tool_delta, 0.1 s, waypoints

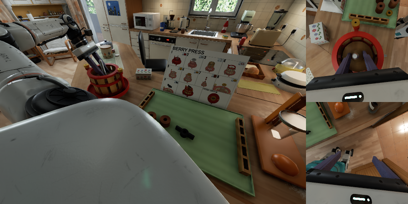R 369 124 -181, 0 100 0, 53 0 -85, 128. L -285 316 571, 40 91 -5, -12 0 -99, 47. Base. Head 58 44. Camera 471, 0 69 72, 100 0 0

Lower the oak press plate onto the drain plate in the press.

R500500500 L487500529500500500489 B500500500 E499500
